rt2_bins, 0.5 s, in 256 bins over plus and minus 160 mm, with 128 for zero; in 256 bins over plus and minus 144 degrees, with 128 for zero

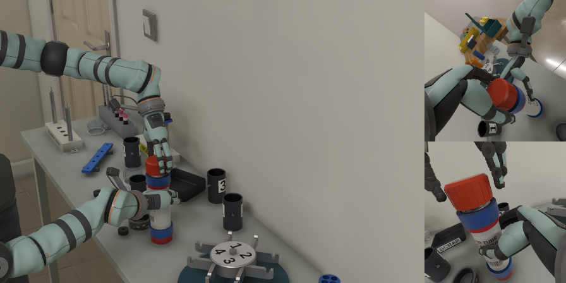R 478 -38 936, 23 83 -50, 96 -27 0, 41, tips 14 13 104, 18 67 105, 4 66 105. L 481 -30 1028, 0 1 -100, -10 99 1, 70, tips 12 1 104, 17 -82 106, 3 -81 105. Base. Camera 131 -1403 1712, 31 86 -41, 94 -34 -2

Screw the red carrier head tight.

0 128 128 128 128 128 128 172 128 128 128 128 128 128 128 128 128 127 127 127 128 128 178 46 128 124 128 128 132 128 127 134 128 128 128 128
